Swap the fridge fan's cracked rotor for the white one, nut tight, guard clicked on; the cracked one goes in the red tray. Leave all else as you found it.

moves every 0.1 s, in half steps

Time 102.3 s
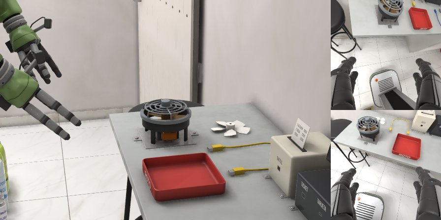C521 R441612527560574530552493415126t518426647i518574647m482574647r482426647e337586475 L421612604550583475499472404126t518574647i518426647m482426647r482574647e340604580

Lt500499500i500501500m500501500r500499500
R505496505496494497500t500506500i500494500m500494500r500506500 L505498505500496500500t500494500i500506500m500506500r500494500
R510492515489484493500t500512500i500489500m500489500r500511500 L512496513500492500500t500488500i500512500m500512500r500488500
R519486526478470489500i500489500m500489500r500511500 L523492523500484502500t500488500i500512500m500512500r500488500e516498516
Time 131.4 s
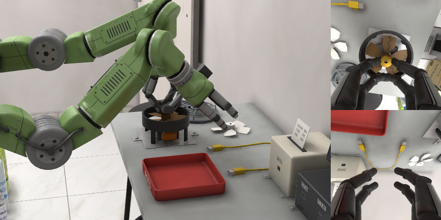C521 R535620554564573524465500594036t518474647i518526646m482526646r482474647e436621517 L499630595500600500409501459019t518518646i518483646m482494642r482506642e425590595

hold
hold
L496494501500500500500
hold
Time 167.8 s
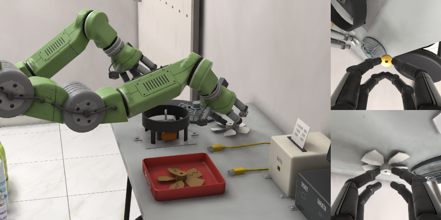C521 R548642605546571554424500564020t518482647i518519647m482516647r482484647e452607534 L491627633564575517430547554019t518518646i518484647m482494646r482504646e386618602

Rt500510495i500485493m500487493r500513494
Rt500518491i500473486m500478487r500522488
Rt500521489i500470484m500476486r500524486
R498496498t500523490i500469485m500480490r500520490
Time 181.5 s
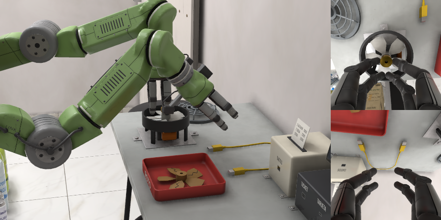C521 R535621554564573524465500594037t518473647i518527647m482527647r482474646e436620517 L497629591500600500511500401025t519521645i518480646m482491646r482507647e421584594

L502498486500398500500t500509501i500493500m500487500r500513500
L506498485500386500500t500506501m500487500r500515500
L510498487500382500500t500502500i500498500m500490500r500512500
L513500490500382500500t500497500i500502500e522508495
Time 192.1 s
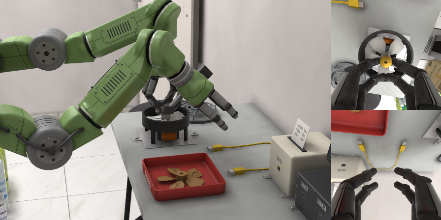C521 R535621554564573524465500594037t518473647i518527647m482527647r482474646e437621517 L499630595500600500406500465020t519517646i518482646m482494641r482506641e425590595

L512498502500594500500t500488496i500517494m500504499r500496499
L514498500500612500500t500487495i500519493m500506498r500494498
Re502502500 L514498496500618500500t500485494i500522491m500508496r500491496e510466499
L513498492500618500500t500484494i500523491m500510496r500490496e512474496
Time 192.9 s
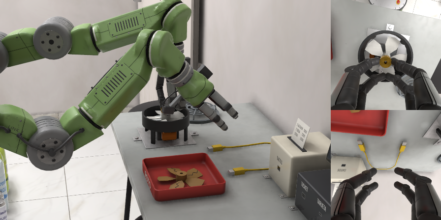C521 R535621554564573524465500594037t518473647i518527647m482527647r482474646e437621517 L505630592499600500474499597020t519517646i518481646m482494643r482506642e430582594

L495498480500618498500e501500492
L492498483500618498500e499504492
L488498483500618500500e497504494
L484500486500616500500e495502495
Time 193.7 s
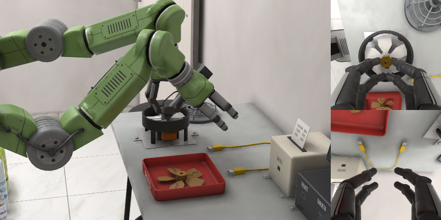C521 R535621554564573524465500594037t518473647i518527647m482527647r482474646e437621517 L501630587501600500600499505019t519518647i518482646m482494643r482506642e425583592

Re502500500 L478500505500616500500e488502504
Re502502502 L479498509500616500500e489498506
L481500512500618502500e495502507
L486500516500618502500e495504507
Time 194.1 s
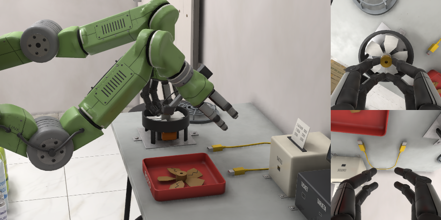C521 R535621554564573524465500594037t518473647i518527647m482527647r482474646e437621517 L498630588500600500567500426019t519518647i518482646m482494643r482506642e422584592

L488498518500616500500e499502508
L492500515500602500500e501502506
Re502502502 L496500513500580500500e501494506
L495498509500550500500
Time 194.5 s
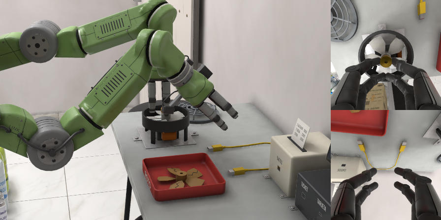C521 R535621554564573524465500594037t518473647i518527647m482527647r482474646e437622517 L497630591500600499499499400019t519517647i518482646m482494643r482506642e421584594

hold
L496500501500504500500
hold
L496498501
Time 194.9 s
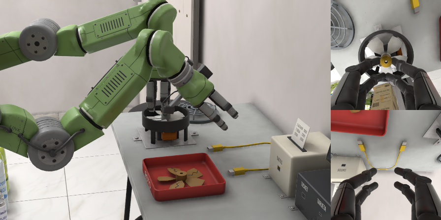C521 R535621554564573524465500594037t518473647i518527647m482527647r482474646e437622517 L497630591500600499489499401019t519517647i518482646m482494643r482506642e420583594

Lt500492497i500511496m500505498r500495498
L496498501502496500500t500499500i500501500m500501500r500499500
Lt500501500i500499500m500499500r500501500
L496498501500496500500t500501500i500498500m500498500r500502500
L498500498500484500500t500502500i500498500m500498500r500502500
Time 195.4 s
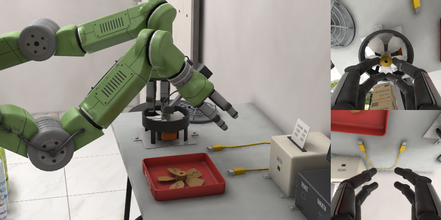C521 R535621554564573524465500594037t518473647i518527647m482527647r482474646e437622517 L496630591500600500491500400023t519520647i518480647m482493643r482507643e420583594

L499500496500464500500t500502500i500498500m500497500r500503500
L501498490500436500500t500505500i500496500m500490502r500510502
L502498486500406500500t500504500i500497500m500488503r500512503
L504498485500388500500t500502500m500489503r500511503
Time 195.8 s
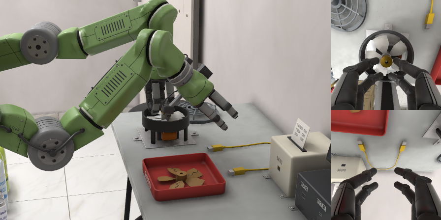C521 R535621554564573524465500594037t518473647i518527647m482527647r482474646e437622517 L497630590500600500537500407031t519524647i518477647m482485645r482515644e422586593

L506498485500384500500m500492502r500508502
L511498489500384500500
L513500492500384500500e520508495
L516498496500384500500e518498498
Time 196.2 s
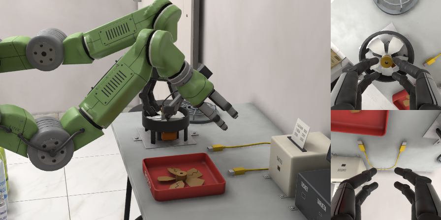C521 R535621554564573524465500594037t518473647i518527647m482527647r482474646e437622517 L500630587499600500595500469032t519524647i518477647m482478646r482522646e426589592

Re504500501 L516498498500384498500m500499500r500501500e520502499
Re496488499 L514498502500382500500
L513498508500382500500e521502503
L509498511502384500500e515500504
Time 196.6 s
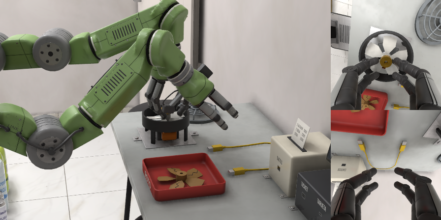C521 R535620554564573524465500594037t518473647i518527647m482527647r482474646e437621517 L503630587499600500589501545032t519524647i518477647m482477647r482523646e430589592

L508500513500384500500e509500507
L506498515500382498500e507498509
L502498518500384498500e507502507
Re500496500 L498498518500384500500e505506509
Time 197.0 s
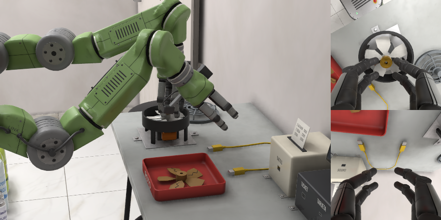C521 R535621554564573524465500594037t518473647i518527647m482527647r482474646e437622517 L505630590500600500523500597032t519524647i518477647m482477647r482523646e431590593

L494498519500382500500e505502509
Re500496500 L490498517500382500500e497496508
L488500514500384500500e495500507
Re502502502 L485498512500384500500e491498505
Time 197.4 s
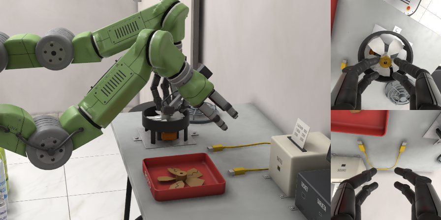C521 R535621554564573524465500594037t518473647i518527647m482527647r482474646e437621517 L504630594500600500431500572032t519524647i518477647m482477647r482523646e430590595

L483498510500384500500e489500506
Re502500500 L481498507500382500500e486500504
Re502502502 L480498503500382500500e486500502
L482498498500398500500e492506499
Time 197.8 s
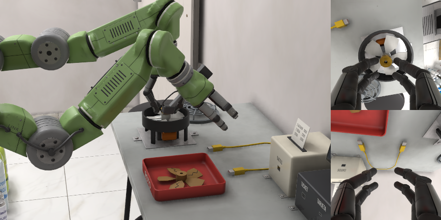C521 R535621554564573524465500594037t518473647i518527647m482527647r482474646e437621517 L501630596500600500400500493032t519524647i518477647m482477647r482523646e427590596

L486500498500422500500e496510499
L490500497500452500500
L496498499500480500500
L496498501
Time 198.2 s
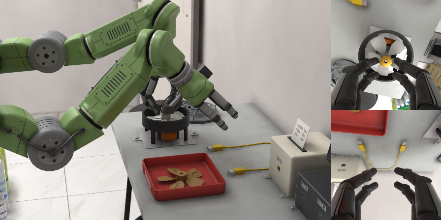C521 R535621554564573524465500594037t518473647i518527647m482527647r482474646e437622517 L499630595500600500411500455032t519524647i518477647m482477647r482523646e425592595

L496498501500500500500
hold
Lt500493499i500506500m500505500r500495500
Lt500488499i500511500m500511500r500489500
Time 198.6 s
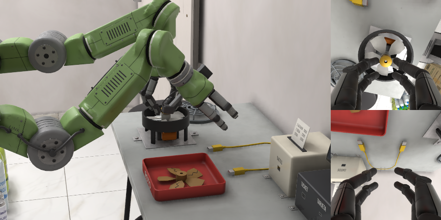C521 R535621554564573524465500594037t518473647i518527647m482527647r482474646e437622517 L499630595500600500411500455026t519521647i518479647m482479647r482522646e425592595

Lt500496499i500504499m500504499r500496499
Lt500493497i500511496m500510496r500490496
Lt500487494i500520491m500515493r500485493
Lt500485493i500523490m500518492r500482492
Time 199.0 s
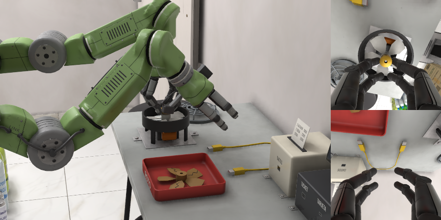C521 R535621554564573524465500594037t518473647i518527647m482527647r482474646e437622517 L499630595500600500411500455021t519518646i518481646m482489643r482511643e425592595

L500498500500512500500t500484494i500524490m500515494r500486494
L504496501500534500500
L508496501500564500500t500484494
L512496500500594500500
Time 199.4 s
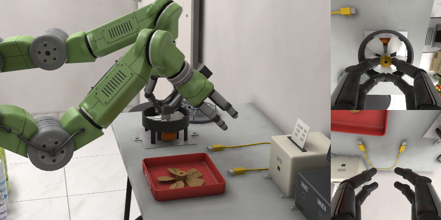C521 R535621554564573524465500594037t518473647i518527647m482527647r482474646e437622517 L501630596499600500401500488020t519517646i518482646m482495642r482506641e426590596

L514496498500612500500
L515496494498616500500
Re502500500 L513496490498616498500e510466497
L510496487500618498500e507476495
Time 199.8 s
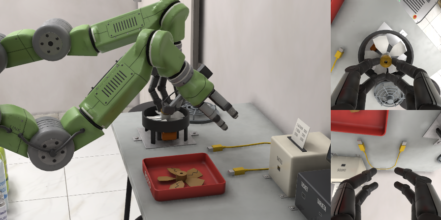C521 R535621554564573524465500594037t518473647i518527647m482527647r482474646e437622517 L504630594499600500427500569019t519517646i518482646m482495642r482506641e428584595

L506496485500618498500e509488493
L504498483500616500500e509494493
L500498482500616500500e507498493
L495496480500618500500e503500492
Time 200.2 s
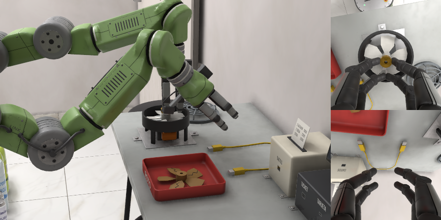C521 R535621554564573524465500594037t518473647i518527647m482527647r482474646e437622517 L506630591500600500507500600019t519517646i518482646m482495642r482506641e430582594

L492498483500618500500e499500492
L488498483500618500500e497504494
L484498486500618500500e493506495
Re502500500 L483498490500616500500e490502497
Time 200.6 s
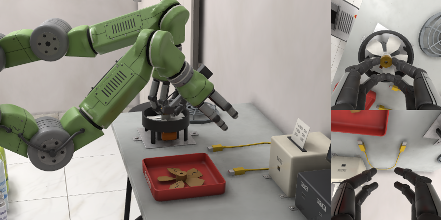C521 R535621554564573524465500594037t518473647i518527647m482527647r482474646e437622517 L504630587500600500582500557019t519517646i518483646m482495642r482506641e428583592

L479498493500616500500e488502498
Re502500500 L477498497500618500500e488502500
L478498501500618500500e488502502
L478498505500616500500e490506503
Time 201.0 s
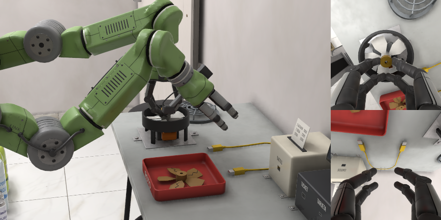C521 R535621554564573524465500594037t518473647i518527647m482527647r482474646e437622517 L500630587501600500596499473019t519518646i518483646m482495642r482506641e424584592

Re502502502 L481498509500616500500e491502505
L483498512500618500500e491498505
Re502500500 L486498516500618500500e495498507
L488498518502618500500e499502506
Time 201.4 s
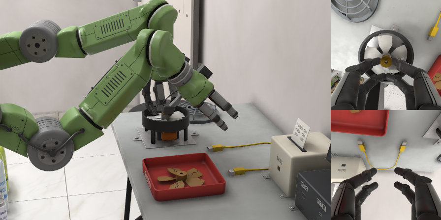C521 R535621554564573524465500594037t518473647i518527647m482527647r482474646e437622517 L497630589500600499540499409019t519518646i518483646m482495642r482506641e421584593

Re504502501 L492498515502604500500e501498506
L496498513500580500500e503498506
L497498508500548500500e506502503
L497498504500520500500t499483493i501522491
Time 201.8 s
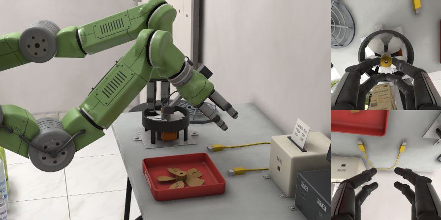C521 R535621554564573524465500594037t518473647i518527647m482527647r482474646e438622518 L497630591500600500491500400019t519517646i518483646m482495642r482506641e421584594

hold
L498498500
hold
Lt500491497i500511496m500505498r500495498
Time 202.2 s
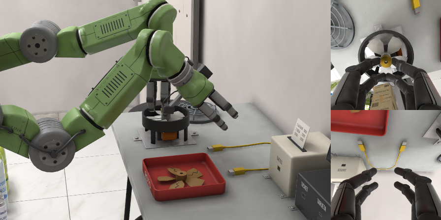C521 R535621554564573524465500594037t518473647i518527647m482527647r482474646e438622518 L497630591500600500490500400019t519517646i518483646m482495642r482506641e421584594

L496496501502498500500t501500500i500501500m500501500r500499500
Lt500501500i500499500m500499500r500501500
L498498500500496500500t500501500i500499500m500498500r500502500
L498498498500484500500t500502500i500498500m500498500r500502500
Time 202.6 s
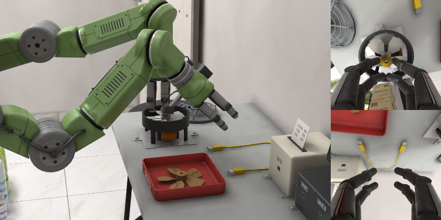C521 R535621554564573524465500594037t518473647i518527647m482527647r482474646e438622518 L497630591500600500494500400024t519520647i518480647m482493642r482508642e421584594

L497498494500464500500i500498500m500497500r500503500
L499498490500436500500t500504499i500496500m500490502r500509502
L502498488500408500500m500488503r500511503
L504500485500390500500t499502500i500498500m500488504r500511504
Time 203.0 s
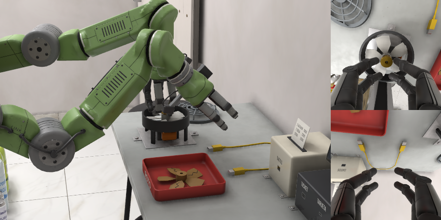C521 R535621554564573524465500594037t518473647i518527647m482527647r482474646e438622518 L497630589500600500547501412031t519524646i518477647m482483644r482517644e422587593

L508500485500384500500r500508503
L510498487500382500500m500495502e518508496
L513498492500384498500e516498496
Re502498502 L514498496500384498500m500498500e518502498
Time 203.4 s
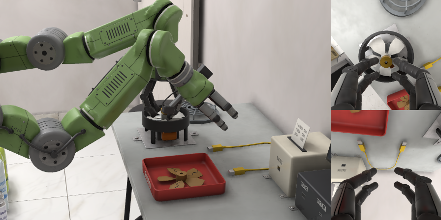C521 R535621554564573524465500594037t518473647i518527647m482527647r482474646e438623518 L500630587500600500598500480031t518524647i518477647m482477647r482522646e426589592

L514498500500384500500r500501500e518500500
Re502498500 L515498504500384500500e520500501
Re502496500 L513500506500382500500e519504504
L511498511500382498500e515500504
